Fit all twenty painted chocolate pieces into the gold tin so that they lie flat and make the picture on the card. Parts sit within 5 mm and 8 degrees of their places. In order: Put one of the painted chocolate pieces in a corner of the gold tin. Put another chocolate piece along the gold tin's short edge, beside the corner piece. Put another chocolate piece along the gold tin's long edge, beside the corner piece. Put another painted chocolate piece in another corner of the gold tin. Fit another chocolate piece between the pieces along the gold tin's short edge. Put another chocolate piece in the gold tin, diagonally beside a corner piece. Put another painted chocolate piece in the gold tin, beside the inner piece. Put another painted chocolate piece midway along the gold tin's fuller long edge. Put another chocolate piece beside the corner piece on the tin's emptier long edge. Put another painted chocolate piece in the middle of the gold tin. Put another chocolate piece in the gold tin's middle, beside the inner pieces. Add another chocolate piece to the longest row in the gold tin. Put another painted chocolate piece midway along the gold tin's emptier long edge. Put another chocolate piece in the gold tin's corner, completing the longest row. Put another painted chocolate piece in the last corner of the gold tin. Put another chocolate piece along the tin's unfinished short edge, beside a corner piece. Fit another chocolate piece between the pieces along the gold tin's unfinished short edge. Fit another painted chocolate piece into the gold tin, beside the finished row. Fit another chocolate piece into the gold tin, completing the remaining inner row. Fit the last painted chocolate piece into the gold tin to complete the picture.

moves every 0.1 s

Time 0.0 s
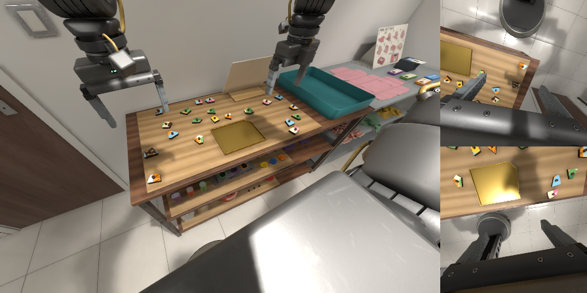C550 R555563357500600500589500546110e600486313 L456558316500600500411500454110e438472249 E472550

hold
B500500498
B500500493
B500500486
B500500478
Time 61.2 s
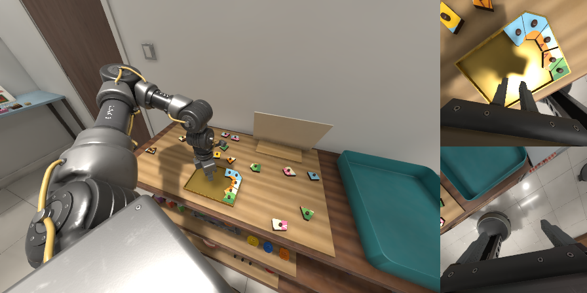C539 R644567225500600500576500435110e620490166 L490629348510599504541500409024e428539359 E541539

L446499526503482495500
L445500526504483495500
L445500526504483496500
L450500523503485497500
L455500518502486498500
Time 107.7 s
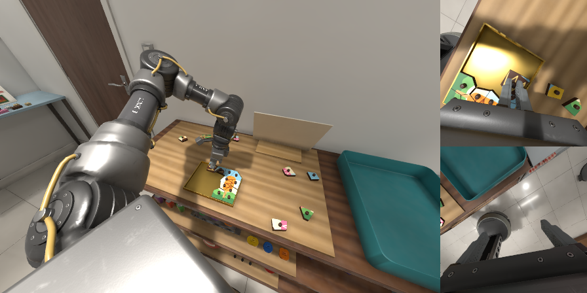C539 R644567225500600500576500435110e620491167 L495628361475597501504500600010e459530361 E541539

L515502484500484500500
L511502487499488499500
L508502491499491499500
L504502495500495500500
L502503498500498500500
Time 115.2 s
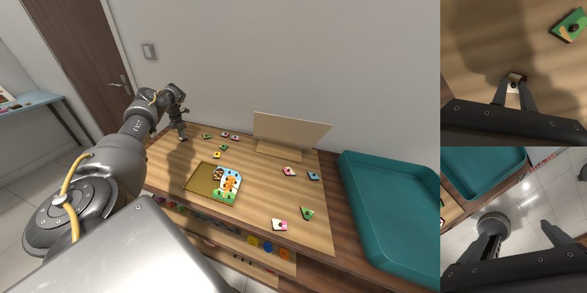C539 R644567225500600500576500435110e620490166 L446637432509599507562500421024e443556364 E541539

hold
L500500499500500500484
L500500500
hold
hold
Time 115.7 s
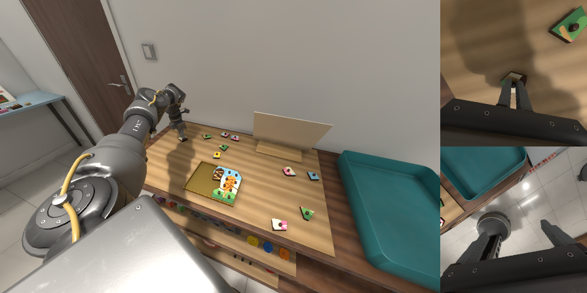C539 R644567225500600500576500435110e620491167 L446637432509599508562500421011e443557364 E541539

hold
hold
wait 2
L500488500500496500500
L500478499500492500500
L503477494500488499500
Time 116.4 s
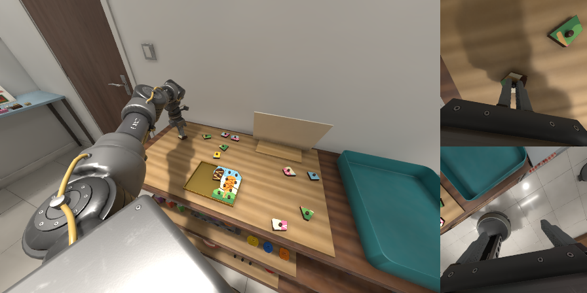C539 R644567225500600500576500435110e620491166 L446632432509599508567500426011e442554364 E541539

L507484486500484500500
L512488479500482500500
L515489475500481500500
L517492472500480500500e468494489
L518496471500480500500e475494490
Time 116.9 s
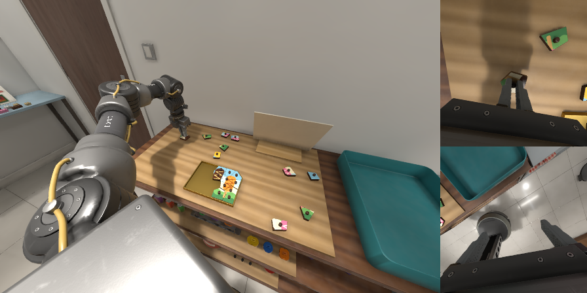C539 R644567225500600500576500435110e620491167 L452627421506599511587501451011e425549359 E541539

L518499470500480500500e481496492
L518500469499480499500e485496493
L518500469499479499500e489498495
L518500469499479499500e494497497
L518500469500480500500e497495498
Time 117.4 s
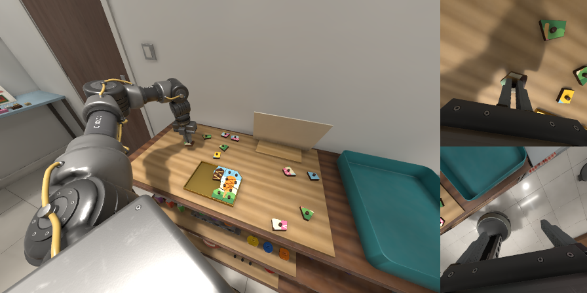C539 R644567225500600500576500435110e620490167 L461627406502599512599500484011e418547356 E541539

L518500470499480500500e499496499
L518500469499479500500e501496500
L518500469499479500500e504493501
L517500470500480500500e508490502
L518499470500480500500
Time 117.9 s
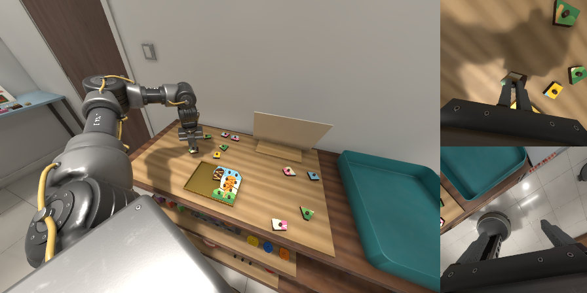C539 R644567225500600500576500435110e620490167 L470627391498599513598500519011e419544356 E541539

L518499469499480500500
L518500469499480500500e514490504
L518500469499479499500e516488504
L518500469500479499500e517489504
L518500469500480500500e519490505
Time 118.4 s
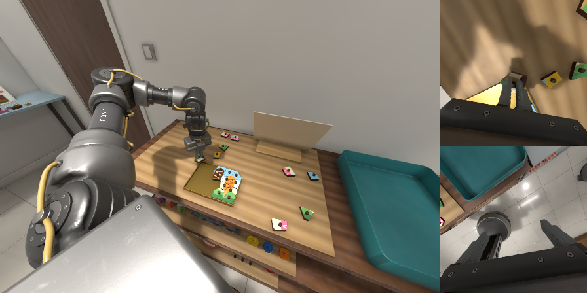C539 R644567225500600500576500435110e620490167 L479627375494599511586499551011e426539358 E541539

L518500469499480500500e524488505
L518499470499480500500e525486504
L518500469499479500500
L518500469500479500500
L518500469500479500500
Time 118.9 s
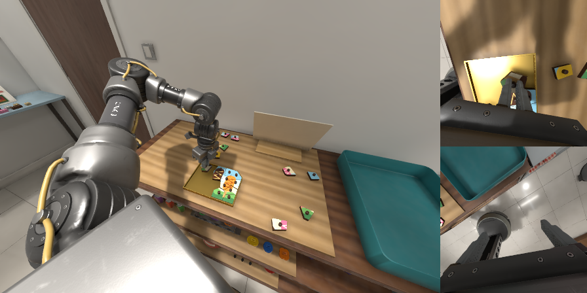C539 R644567225500600500576500435110e620490167 L487627360490599508563500578011e438534361 E541539

L518501469499480500500
L517502469499480500500
L516503473500480500500
L513503477500480500500
L510502482499482499500
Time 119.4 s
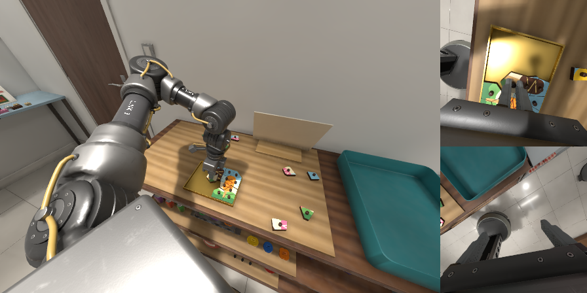C539 R644567225500600500576500435110e620490167 L495628347488599505533500594011e452533362 E541539

L507502486499485499500e511498500
L504503493500491500500
L502503498500496500500
L500503500
L500501500
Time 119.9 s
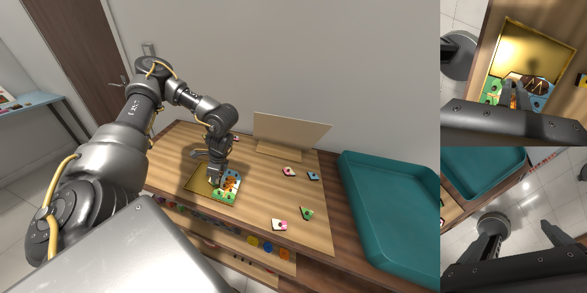C539 R644567225500600500576500435110e620491167 L497630344488599503522500598011e455534362 E541539

hold
hold
hold
L500505500
L500510500
L499513500
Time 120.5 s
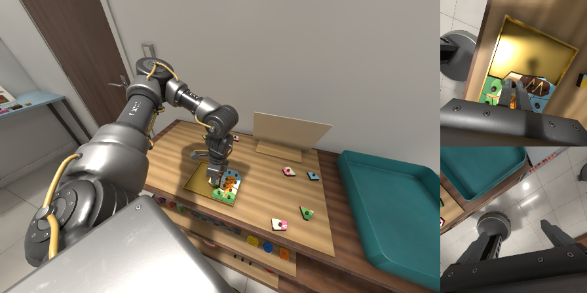C539 R644567225500600500576500435110e620491167 L497631344488599503522500597011e455535363 E541539

L500511500
L503509500
L505507500
L503505500
hold
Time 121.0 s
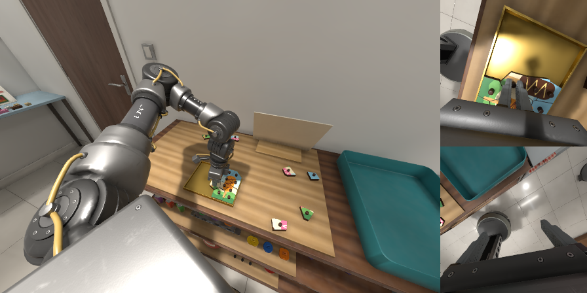C539 R644567225500600500576500435110e620491167 L498636344488599503522500597011e457538364 E541539

hold
L500500500
hold
hold
hold
L500500500500500500514
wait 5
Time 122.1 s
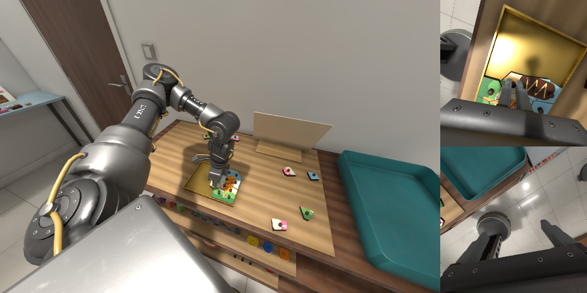C539 R644567225500600500576500435110e620491167 L498636344488599503522500597011e458538364 E541539

hold
hold
hold
hold
L500491499499500497500
L503483500499499494500
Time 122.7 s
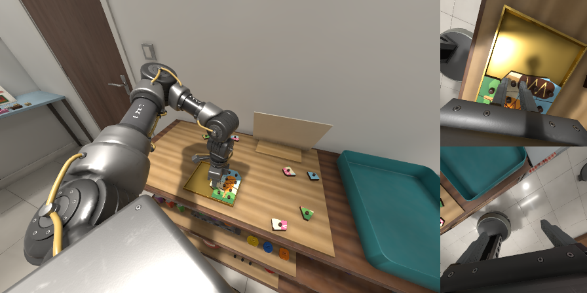C539 R644567225500600500576500435110e620491167 L498634344491600502522500597025e456538363 E541539

L514481501499499492500
L528486502498500493500
L545492504498500493500
L555496506498500494500e533497499
L560498506499500493500e537498498
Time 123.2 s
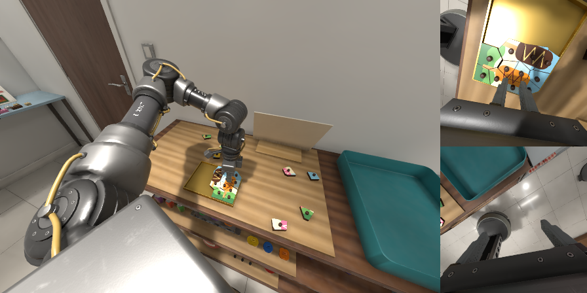C539 R644567225500600500576500435110e620491167 L517629346502600499522500598025e460535363 E541539

L561499507499500493500e539501497
L560500506499499493500e537505497
L561500506498499492500e535506496
L560500506499500492500
L561499507499500493500
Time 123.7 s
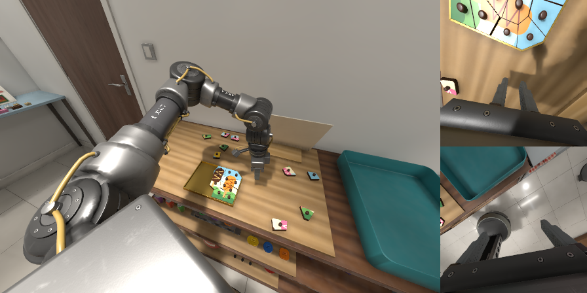C539 R644567225500600500576500435110e620490167 L547629349514599497521500598025e479537361 E541539

L561499507499500493500
L561500507499499492500
L560500506499499492500
L560500507499500492500
L561500507499500493500e542509481
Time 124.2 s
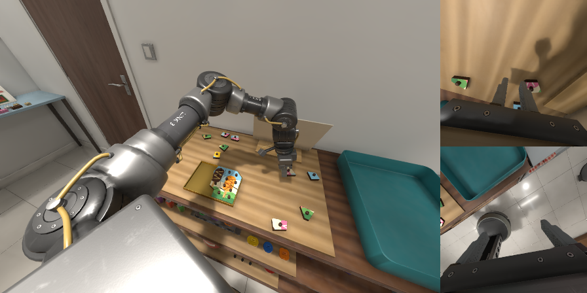C539 R644567225500600500576500435110e620490167 L577628352526596494521500598025e498542355 E541539

L562499507499500493500e542509478
L561500506499499493500e543513475
L559501506499499492500e542515472
L553502506499500492500e539517471
L545502506500500492500
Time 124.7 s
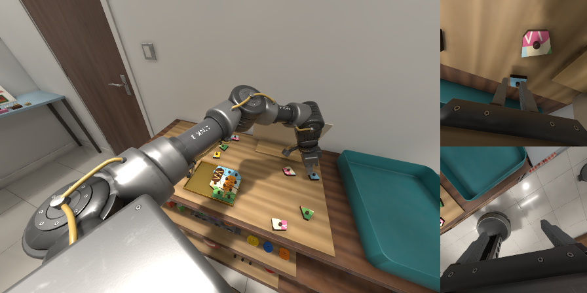C539 R644567225500600500576500435110e620491167 L605628355537593491521501598025e519548342 E541539

L536502505499499493500
L525503504500499495500
L514504502500500497500
L505504501
hold
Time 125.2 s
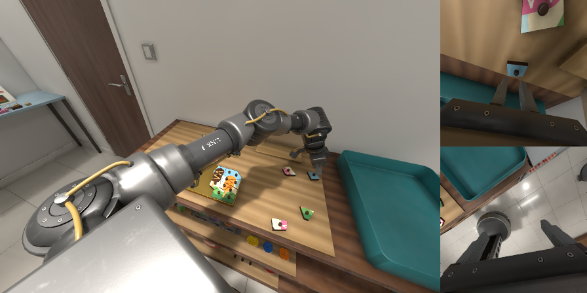C539 R644567225500600500576500435110e620490167 L614630356542590491521500598025e528555334 E541539

hold
hold
hold
L500509501
L500516502
L500517502
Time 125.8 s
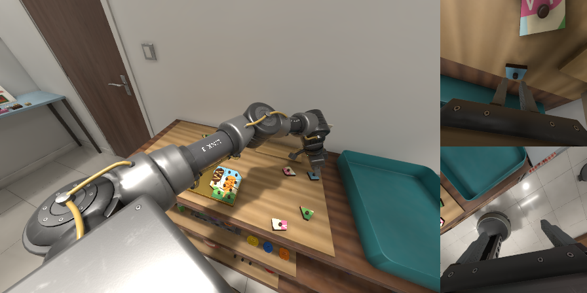C539 R644567225500600500576500435110e620491167 L614634357542590491521500598025e529557333 E541539

L500511501
L500506500
hold
hold
L500500500500500500484
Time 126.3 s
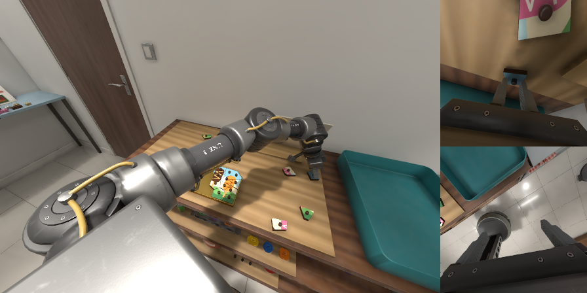C539 R644567225500600500576500435110e620490167 L614637357543590491521500598025e529560332 E541539

hold
hold
hold
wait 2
L499499500500500500497
hold
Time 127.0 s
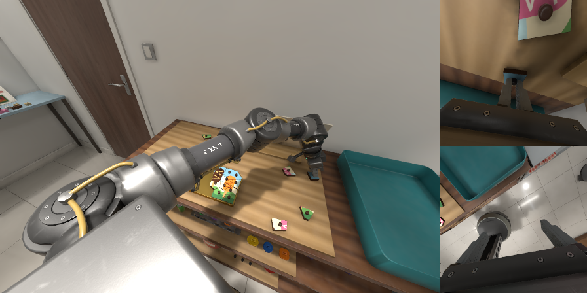C539 R644567225500600500576500435110e620490167 L614637357542590491521500598010e529560332 E541539

hold
L500500500
hold
hold
L500488500
L498477500
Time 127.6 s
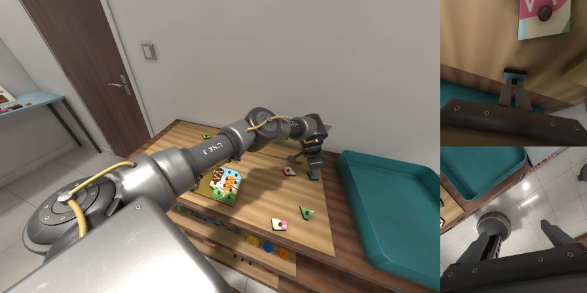C539 R644567225500600500576500435110e620490167 L614636357542590491521500598010e529559333 E541539

L488474499500505499500
L474481497500511500500
L464487500500516500500
L459490502500518500500
L456495502499520500500
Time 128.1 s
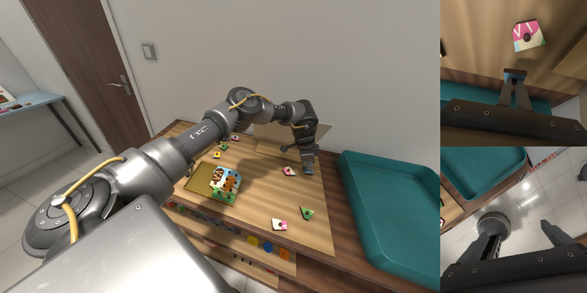C539 R644567225500600500576500435110e620490167 L602626357541590484538499592010e516549345 E541539

L456498501499520500500
L456501501499520501500
L455501501500520501500e471487515
L454501501500520500500e472487513
L454500502500520500500e472488512
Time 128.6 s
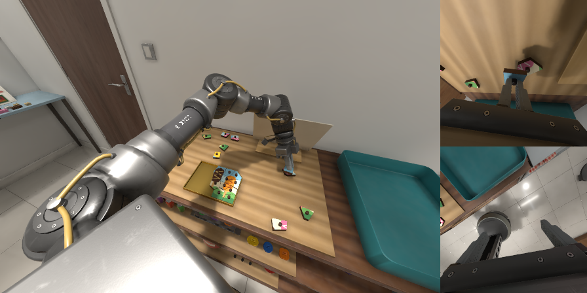C539 R644567225500600500576500435110e620491167 L580626357533590471567499574010e500543354 E541539

L454500502499520500500e475487509
L455500502499520501500e478488507
L454500502500520501500e479490506
L455500502500520500500e480494506
L455500504500520500500e481498506
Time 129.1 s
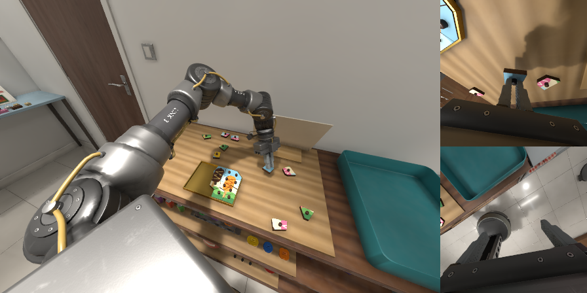C539 R644567225500600500576500435110e620491167 L558626358521590462588500547010e487538358 E541539

L456500505500520500500e482501506
L456500505500520501500e485498504
L456500505500520501500e486497503
L456500506500520501500e487498503
L456500506500520501500e487500503
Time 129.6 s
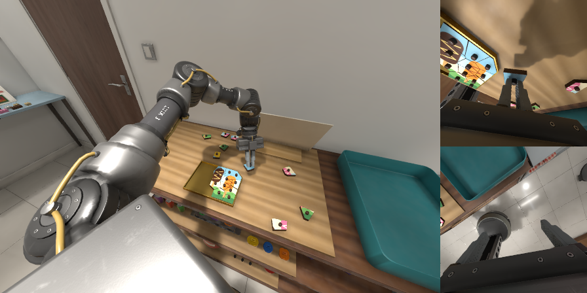C539 R644567225500600500576500435110e620491167 L536626361507590457599500515010e479537361 E541539

L455500507500520500500e486500503
L456500507500520500500e487498502
L456499507500520501500e488494501
L456499507500520501500e489492500
L456501507500520501500e489490499
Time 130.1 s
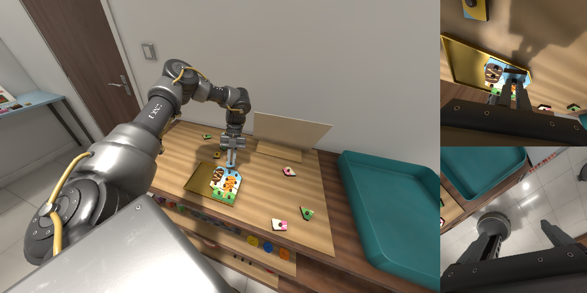C539 R644567225500600500576500435110e620491167 L514626364492590457598500481010e472536362 E541539

L456502507500520500500e488490499
L461502506500517500500e489491499
L466502506500515500500
L474503505500512501500
L481502503500509501500
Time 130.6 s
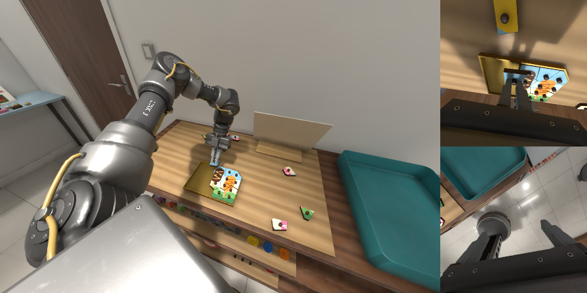C539 R644567225500600500576500435110e620490167 L496627368481590461589499454010e466532361 E541539

L489503501
L495504501
hold
hold
hold
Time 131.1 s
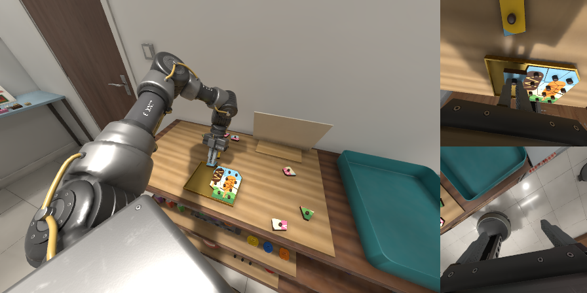C539 R644567225500600500576500435110e620490167 L493629368478590462587500451010e465532362 E541539

L501505499
L500510499501501500500
L500513500e497514504
L500511500
L501510500
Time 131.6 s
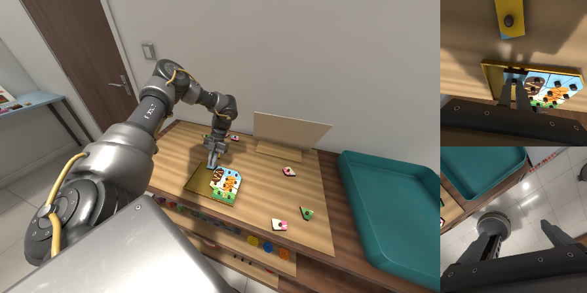C539 R644567225500600500576500435110e620491166 L493634368478590463587500450010e465536363 E541539

L504507501
L504505501
L502502500
hold
hold
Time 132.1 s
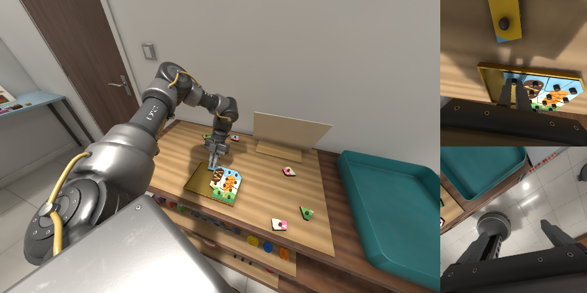C539 R644567225500600500576500435110e620491167 L494635368478590463587500450010e466538363 E541539

L500500501500500499514
hold
L500500501500500500500
hold
hold
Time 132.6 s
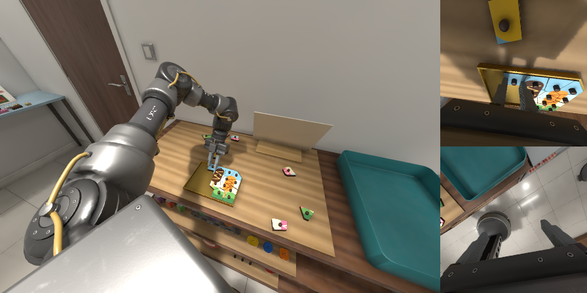C539 R644567225500600500576500435110e620491167 L494635368478590462587500450024e466538363 E541539

hold
L500491500502497499500
L501483502503494498500
L505482513505491497500
L509487526507489497500
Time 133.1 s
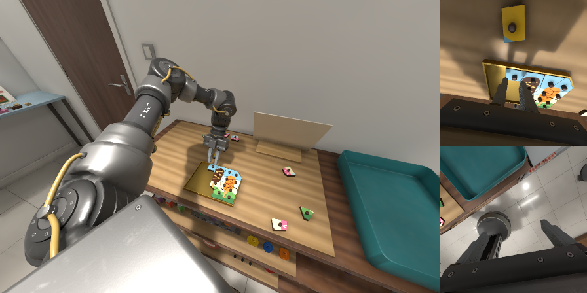C539 R644567225500600500576500435110e620491167 L495630372484593466591500458024e462535363 E541539

L515493541508487497500
L518497551508486497500
L519500556509486497500
L519502556510486498500
L516503551510486498500
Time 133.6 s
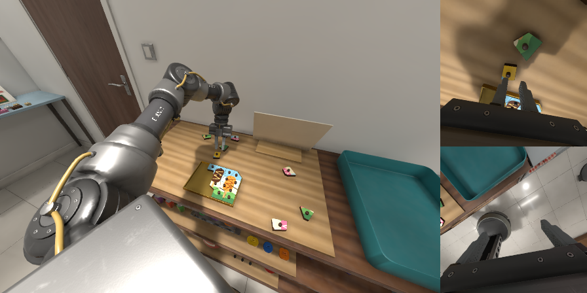C539 R644567225500600500576500435110e620491167 L504629396495597477598500481024e472539362 E541539

L514504544510487499500
L510504535509488499500
L508504526507490499500
L504504515505493500500
L502505505
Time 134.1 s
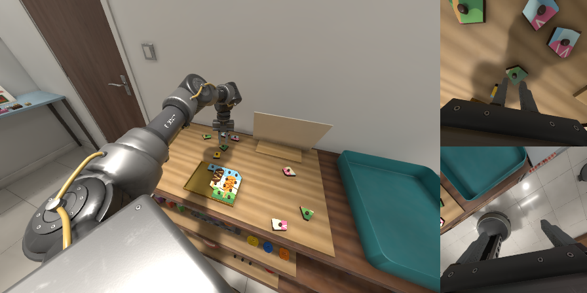C539 R644567225500600500576500435110e620491167 L508631410499599488600500497024e482546361 E541539

L500503501501500500500
hold
L500500500
hold
hold
L500508501
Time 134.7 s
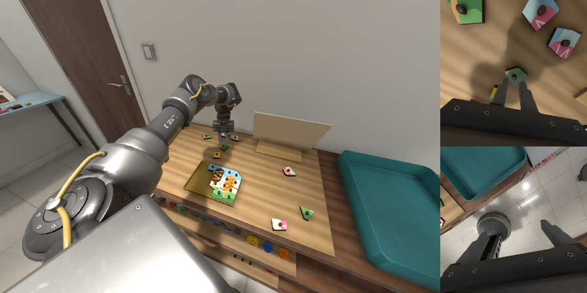C539 R644567225500600500576500435110e620491167 L508632410500599488600500497024e481546362 E541539

L500515501
L500517501
L501512501
hold
hold
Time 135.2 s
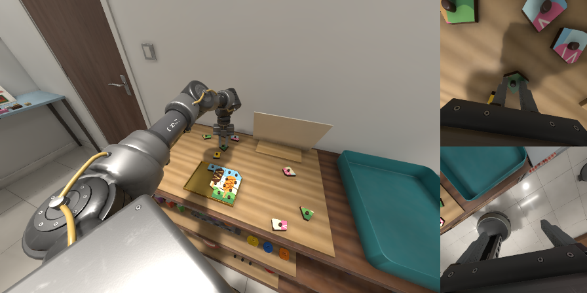C539 R644567225500600500576500435110e620491166 L508638410500599488600500497024e483551362 E541539

hold
L499500500500500500484
hold
hold
hold
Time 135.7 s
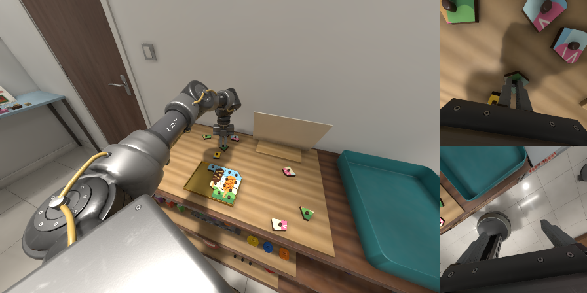C539 R644567225500600500576500435110e620491167 L508637410500599488600500497010e483550362 E541539

hold
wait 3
L500489500500503500500
L500478498500507500500
L498475491500512500500
L495481482500515500500
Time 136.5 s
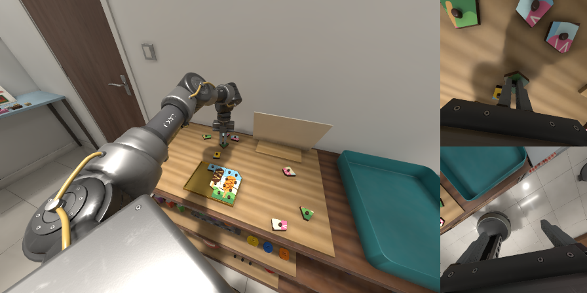C539 R644567225500600500576500435110e620491167 L507630408498599488599500485010e481545362 E541539

L492487471500518500500
L490490463500519500500
L490494458500520500500
L490497456500520500500
L490499456499520500500
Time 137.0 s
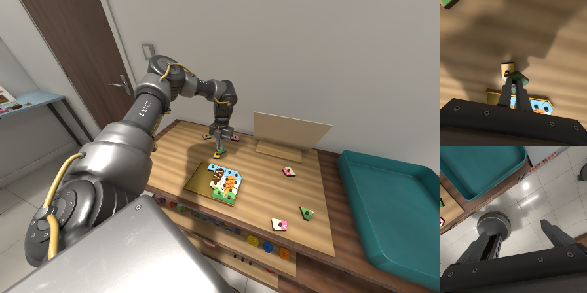C539 R644567225500600500576500435110e620491167 L503627389494599490589501454010e462534362 E541539

L490500457499520500500
L490500457499520500500
L489500456499520500500
L489500457499519500500
L490500457499519500500
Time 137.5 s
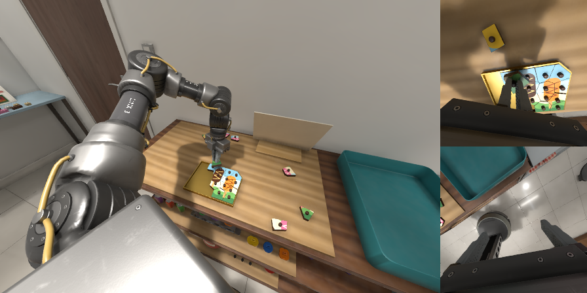C539 R644567225500600500576500435110e620491167 L498627368491599492568500427010e451530361 E541539

L490500457499519500500
L490500457499519500500
L489501457500520500500
L490502458500520500500
L491502463499519500500
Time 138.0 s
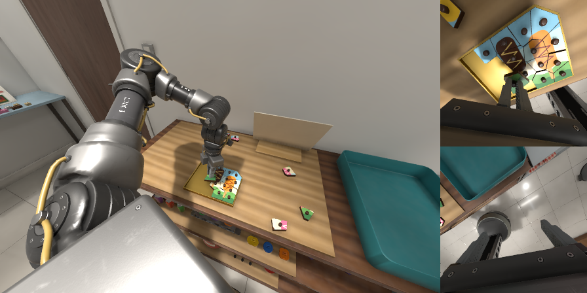C539 R644567225500600500576500435110e620491167 L493628347489599496540501408010e448529361 E541539

L492503468499519500500
L494503476499517500500
L496503482500515500500
L498503490
L499503496499503501500
